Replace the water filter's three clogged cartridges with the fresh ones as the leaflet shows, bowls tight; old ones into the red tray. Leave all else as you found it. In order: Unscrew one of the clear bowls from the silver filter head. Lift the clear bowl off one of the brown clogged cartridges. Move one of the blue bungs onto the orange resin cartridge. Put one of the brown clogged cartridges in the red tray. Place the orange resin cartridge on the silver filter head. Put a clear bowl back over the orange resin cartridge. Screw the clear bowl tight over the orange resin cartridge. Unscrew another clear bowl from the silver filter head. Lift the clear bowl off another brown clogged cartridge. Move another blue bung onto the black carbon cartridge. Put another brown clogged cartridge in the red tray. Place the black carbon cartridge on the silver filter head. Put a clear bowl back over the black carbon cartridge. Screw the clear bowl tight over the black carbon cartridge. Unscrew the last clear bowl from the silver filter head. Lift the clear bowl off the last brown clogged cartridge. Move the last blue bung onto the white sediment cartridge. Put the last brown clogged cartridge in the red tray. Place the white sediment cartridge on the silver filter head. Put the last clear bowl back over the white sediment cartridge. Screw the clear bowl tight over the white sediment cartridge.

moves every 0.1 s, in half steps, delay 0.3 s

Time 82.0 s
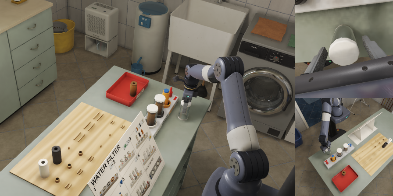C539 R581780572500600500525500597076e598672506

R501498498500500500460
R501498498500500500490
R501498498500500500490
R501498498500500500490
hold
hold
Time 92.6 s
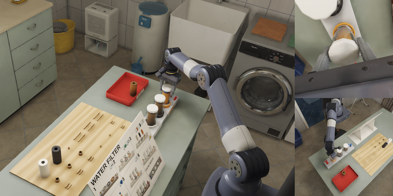C539 R554769586500600500415500552055e585687511

R501498498500500500490
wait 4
R501498498500546500500
R501498498500594500500
R501498498500610500500
R502498496500610500500
R502498496500610500500
R502498496500610500500
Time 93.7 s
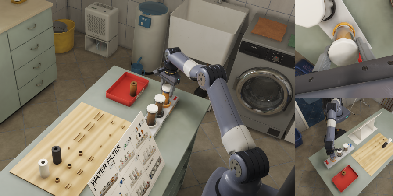C539 R554769586500600500445500584055e585687511

R502498496500612500500
R502498496500610500500
R502498496500612500500
R502498496500610500500
R502498496500612500500
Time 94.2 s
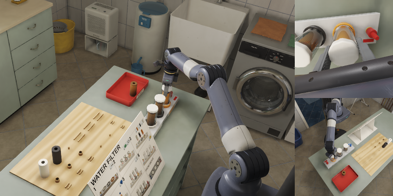C539 R554769586500600500544500590055e585687511

R502498496499610502500
R500498496499612502500
R500498496499612502500
R500498496499612502500
R500498496499610502500
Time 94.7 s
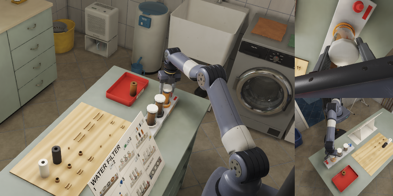C539 R555769587500600500600500508055e585687511

R500498496499608502500
R500498496500612500500
R500498496500610500500
R500498496500610500500
R500498496500612500500
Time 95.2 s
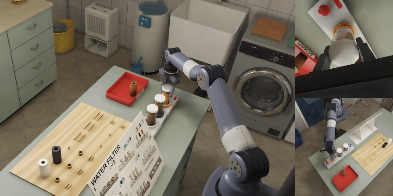C539 R555769586500600500557500418055e585687511

R499498497502610501500
R499498497502612501500
R499498497500606500500
R499498497500580500500
R499498497500552500514
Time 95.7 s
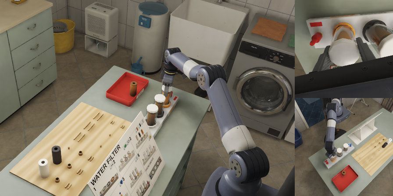C539 R555770586500600500457500410055e585687511

R499498497500526500509
hold
hold
R503498499500492500500
R503498499502454501500
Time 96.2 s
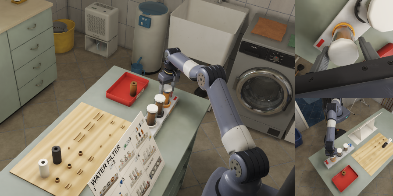C539 R554770586500600500417500444064e585687511

R502498496502412501500
R502498496500394500500
R501498498500390500500
R500498500500388500500
R501498498500390500500
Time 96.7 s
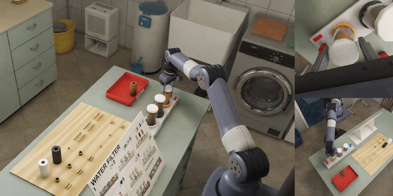C539 R554770586500600500448500414064e585687511

R501498498500388500500
R501498498500388500500
R501498498500390500500
R502498496500388500500
R502498496500390500500
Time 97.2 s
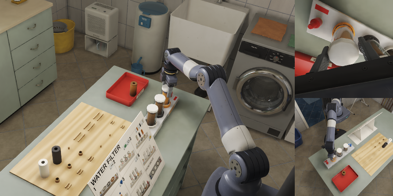C539 R554770586500600500548500412064e585687511

R501498498500388500500
R501498498500390500500
R501498498500388500500
R501498498500390500500
R501498498500392500500
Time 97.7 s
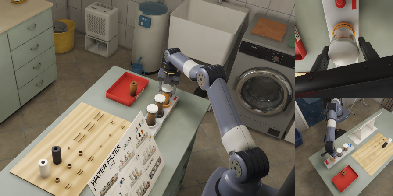C539 R554770586500600500600500508064e585687511

R503498499500392500500
R503498499500390500500
R501498498500390500500
R501498498500388500500
R501498498500390500500
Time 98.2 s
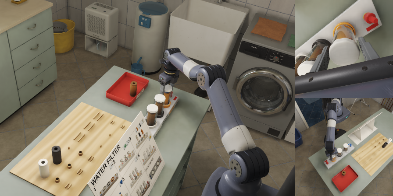C539 R554770586500600500544500590064e585687511

R501498498500390500500
R501498498500390500500
R502498496500394500500
R502498496500418500500
R501498498502448501500
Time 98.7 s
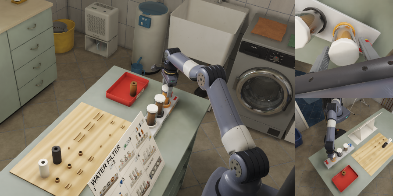C539 R554770586500600500454500589064e585687511

R501498498502474501500
hold
hold
R501498498500500500460
R501498498500500500460
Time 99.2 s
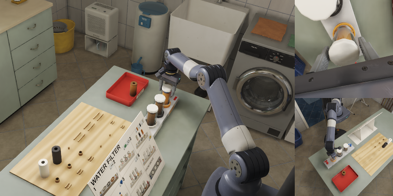C539 R554770586500600500415500552064e585686511

R501498498500500500460
R501498498500500500490
R501498498500500500490
R501498498500500500490
hold
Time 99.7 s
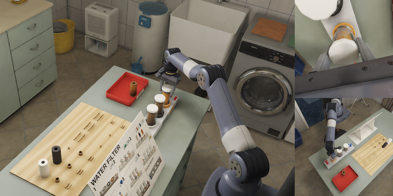C539 R554770586500600500415500552055e585687511

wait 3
R501500498500546500500
R501500498500594500500
R501500498500612500500
R503500499499610502500
R503500497499610502500
R503500497500612500500
R502500496500610500500
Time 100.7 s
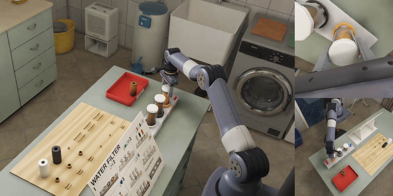C539 R554770586500600500484500599055e585687511

R502500496500612500500
R502500496500610500500
R503500495500612500500
R503500495500610500500
R503500495500608500500
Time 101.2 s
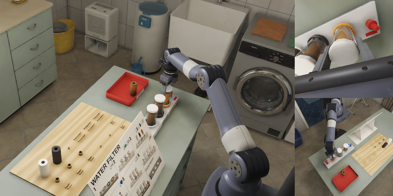C539 R554770587500600500570500571055e585687511

R503500495500610500500
R501500494500610500500
R501500494500610500500
R500500496500612500500
R500500496500610500500
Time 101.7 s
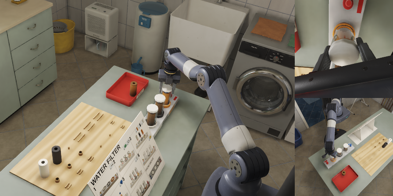C539 R555770587500600500597500477055e585688511

R500500496500610500500
R500500496500612500500
R500500496500610500500
R498500495500610500500
R499500497500610500500
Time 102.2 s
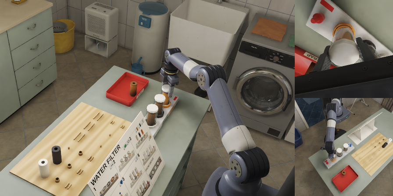C539 R555770586500600500529500404055e585687511

R499500497500612500500
R499500497500606500500
R499500497500582500500
R499500497500550500514
R499500497500526500509
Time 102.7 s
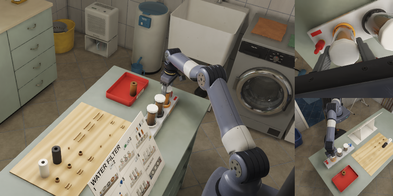C539 R555770586500600500433500426055e585687511

hold
hold
R503496499500492500500
R503496499500456500500
R501498498500418500500
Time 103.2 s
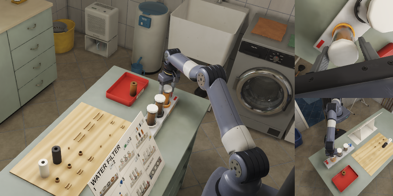C539 R554770586500600500417500445064e585687511

R501498498500398500500
R501498498500396500500
R501498498500396500500
R501498498500398500500
R501498498502396501500
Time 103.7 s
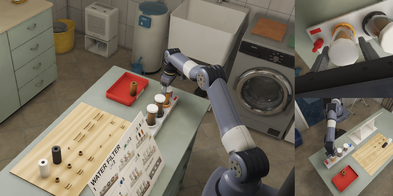C539 R554770586500600500483500402064e585687511

R501498498500396500500
R501498498500398500500
R501498498500398500500
R502498496500396500500
R501498498500394500500
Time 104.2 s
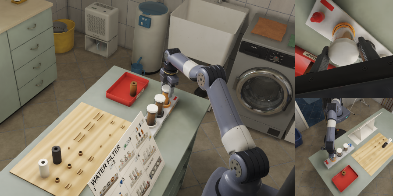C539 R554770586500600500565500424064e585687511

R501498498500398500500
R501498498500396500500
R501498498500396500500
R503498499500394500500
R503498499500396500500
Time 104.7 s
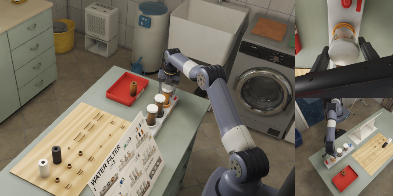C539 R554770586500600500599500510064e585687511

R501498498500398500500
R501498498500398500500
R501498498500398500500
R502498496500396500500
R502498496500396500500
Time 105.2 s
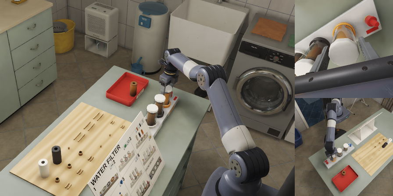C539 R554770586500600500546500589064e585687511

R501498498500396500500
R501498498500398500500
R501498498502396501500
R501498498502400501500
R501498498500424500500
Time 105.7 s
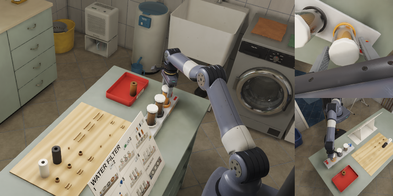C539 R554770586500600500453501588064e585687511

R501498498500450500500
R501498498500476500500
hold
hold
R501498498500500500460
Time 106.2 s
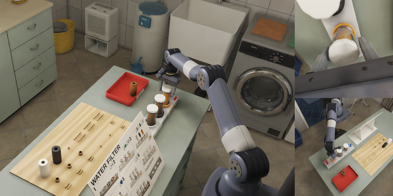C539 R554770586500600500411500545064e585687511

R501498498500500500460
R501498498500500500460
R501498498502500501460
R501498498502500501490
R501498498500500500490
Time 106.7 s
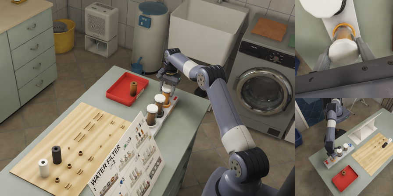C539 R554770586500600500410500544055e585688511

R501498498500500500490
hold
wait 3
R501498498500546500500
R501498498500590500500
R501498498500606500500
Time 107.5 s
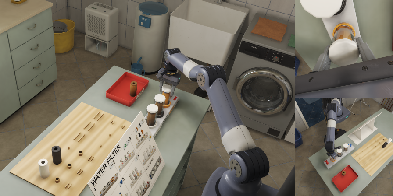C539 R554770586500600500410500544055e585687511

R501498498500608500500
R502498496500608500500
R502498496500606500500
R502498496500608500500
R502498496500608500500
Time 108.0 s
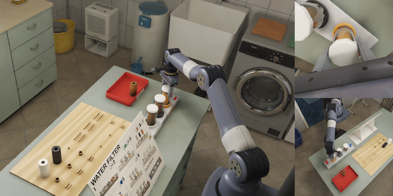C539 R554770586500600500483500599055e585687511

R502498496500608500500
R502498496500608500500
R502498496500608500500
R502498496500610500500
R503498495500608500500
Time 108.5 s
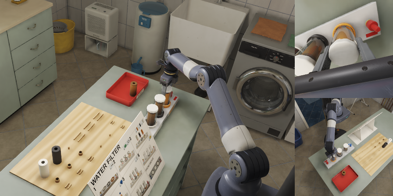C539 R554770586500600500567500574055e585687511

R503498495500610500500
R501498494500608500500
R500498496500608500500
R500498496500608500500
R500498496500608500500
